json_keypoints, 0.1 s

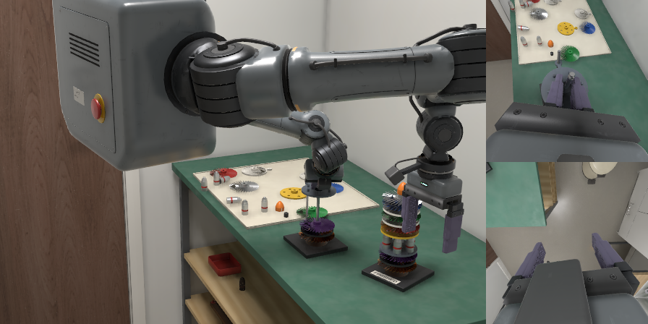R 463 -266 309, 0 0 -100, 0 -100 0, 94. L 651 307 188, 39 66 -64, 86 -50 0, 19. Base. Camera -500 -1142 893, 50 80 -33, 85 -53 0
{"right": {"points": [463.1, -265.9, 428.7, 463.1, -209.0, 308.7, 463.0, -323.0, 308.8]}, "left": {"points": [604.8, 227.8, 265.3, 668.2, 297.2, 188.2, 634.1, 317.1, 188.1]}, "base": [0.0, 0.0, 0.000]}

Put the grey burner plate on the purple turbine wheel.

{"right": {"points": [463.6, -266.0, 429.0, 463.6, -209.1, 309.0, 463.6, -323.1, 309.0]}, "left": {"points": [605.0, 227.2, 233.0, 660.5, 301.1, 155.8, 642.9, 311.4, 155.7]}, "base": [0.0, 0.1, 0.000]}
